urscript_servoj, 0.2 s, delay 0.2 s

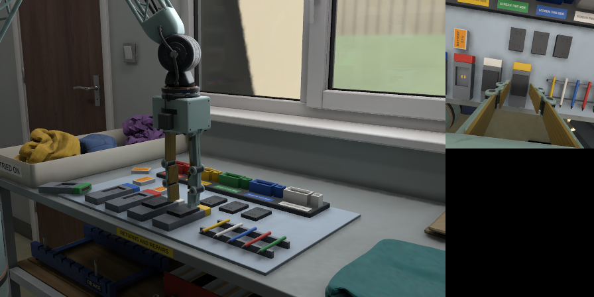R joints 58 30 119 0 31 -60, 369 -549 75, 0 0 -100, 2 -100 0, 58. Torso joints 19. Base. Camera -403 -1354 439, 73 64 -22, 66 -75 0
servoj([1.0189, 0.5167, 2.0731, 0.0046, 0.5492, -1.0395])
rq_move(171)
set_torso([0.019])
set_base([0.000, 0.000, 0.0000])

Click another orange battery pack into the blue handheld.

servoj([1.0031, 0.5582, 1.9403, 0.0041, 0.6419, -1.0182])
rq_move(180)
